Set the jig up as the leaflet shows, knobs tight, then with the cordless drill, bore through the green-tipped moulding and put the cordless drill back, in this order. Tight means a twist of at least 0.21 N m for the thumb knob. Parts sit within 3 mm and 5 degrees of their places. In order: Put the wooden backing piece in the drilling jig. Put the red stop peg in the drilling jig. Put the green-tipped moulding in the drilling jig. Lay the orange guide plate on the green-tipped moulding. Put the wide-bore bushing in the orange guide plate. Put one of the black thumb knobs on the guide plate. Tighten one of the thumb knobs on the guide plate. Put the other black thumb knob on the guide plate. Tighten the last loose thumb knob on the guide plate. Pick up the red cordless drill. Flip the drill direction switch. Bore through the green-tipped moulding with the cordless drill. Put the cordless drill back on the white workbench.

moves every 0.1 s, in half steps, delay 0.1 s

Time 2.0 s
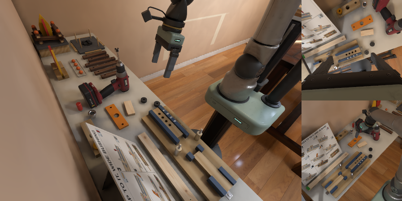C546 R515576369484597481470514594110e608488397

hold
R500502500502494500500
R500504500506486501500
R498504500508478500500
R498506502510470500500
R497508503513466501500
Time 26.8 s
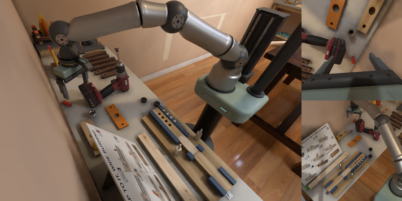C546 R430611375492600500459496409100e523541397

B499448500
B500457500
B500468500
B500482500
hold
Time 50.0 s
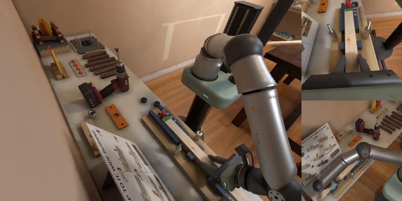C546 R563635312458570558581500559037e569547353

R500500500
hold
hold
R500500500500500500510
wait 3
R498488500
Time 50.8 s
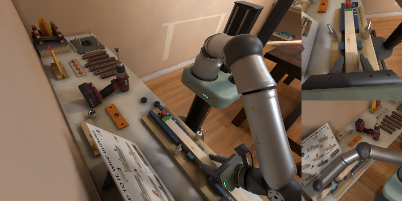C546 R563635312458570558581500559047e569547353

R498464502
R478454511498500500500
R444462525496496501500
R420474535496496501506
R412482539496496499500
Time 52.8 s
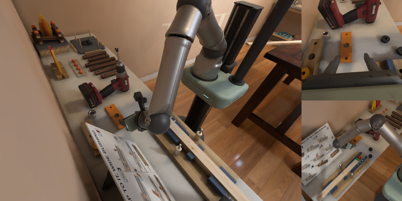C546 R485632357455568558580501561071e534528384

R446512535504502501500
R468508522502502502500
R488502509
hold
hold
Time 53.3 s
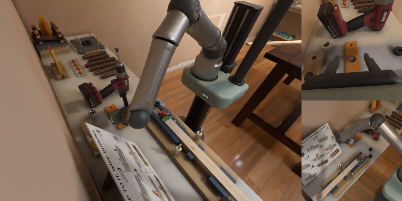C546 R472635365456566561581500559071e529532386

hold
R497512505500500500494
R492524512500500500490
R491530512
R494530508
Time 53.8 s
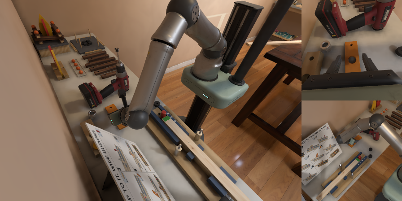C546 R471638367456565561581500559061e528533385

R497526505
R500520502
R500512500
hold
R500500500
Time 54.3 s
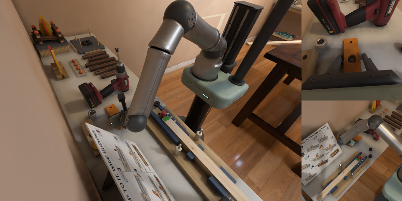C546 R470643368455565561581500559061e526537384

R502500500500500500460
R500500500500500500460
R500500500500500500460
R500500500500500500490
R500500500500500500490
R500500500500500500490
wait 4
R502476500500498500500
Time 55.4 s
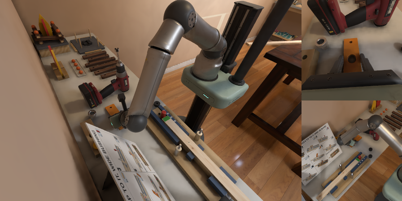C546 R471643368455565561581500559047e526537384

R509454496500494500500
R524456486502482500500
R540470477504470501500e530460505
R551476472504466501500e536460504
R555476471504466499500
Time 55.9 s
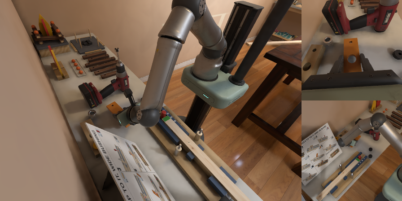C546 R477634364445564553569499572047e532529386

R558478468504466499500
R562480467504466499500
R564480467504464499500
R564478467504464499500
R566480466504466499500
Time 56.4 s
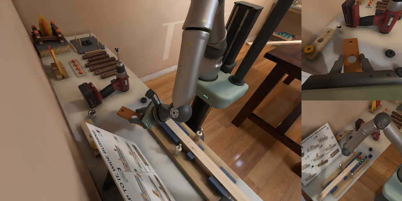C546 R494629355430563534541496591047e544518386

R568480466504466499500
R568478464504466499500
R568478464504466499500
R568480466504466499500
R568480466504464499500e529478512
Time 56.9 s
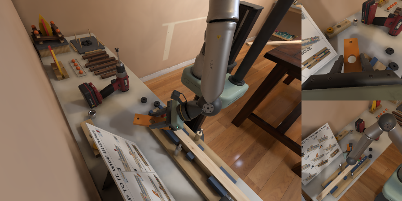C546 R513623346423563511508492599047e555510388

R568480466502464500500e525480513
R567480468502466500500
R567480468504466499500
R567480468504466499500
R562480467504466499500
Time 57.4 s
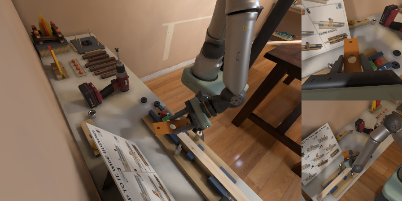C546 R533617336424564487474489596047e563505391

R561482470504464499500
R557484473502464500500
R550490476502468500500
R533508484502478500500
R517524492502488500500
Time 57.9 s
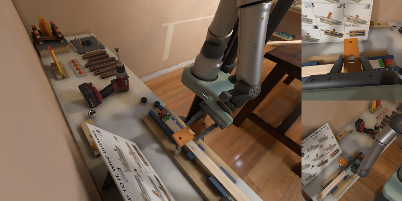C546 R548614329432565465445486582047e570500396

R507520496
R502506500500498500500
R500498500
hold
R500500500
R500506500498500500500
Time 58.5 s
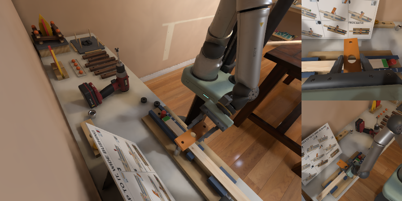C546 R549617328434565463442486580047e569502393

R502512500
R502512502
R500508502
R498504502
R498502502
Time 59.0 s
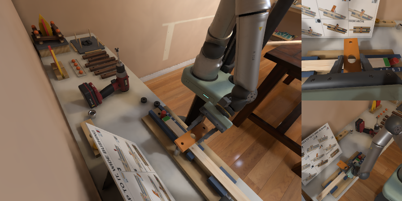C546 R550620328434565463442486580047e568503391

R497502503498500500500
R497502503495500497500
R498502502490500494500
R500504502488500492500
R500508500488500491500
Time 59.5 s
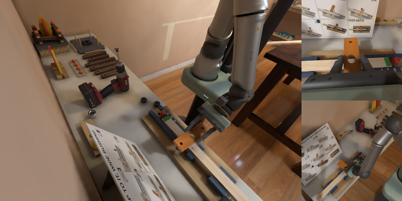C546 R549621329435565460441491580047e567503391

R500514500490500492500
R500518500493500495500
R502520500498500498500
R500518500
R500514500
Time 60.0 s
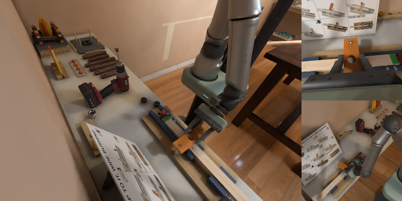C546 R549625329439565455441501581047e564505389

R500508500
hold
hold
R500500500500500500510
hold
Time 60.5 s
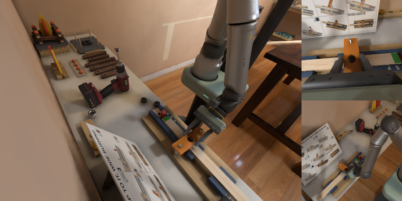C546 R549627329439565455441500581047e563507388

R500496500
R498476500
R491456504500504500500
R457458516500516502500
R422472526500526502500
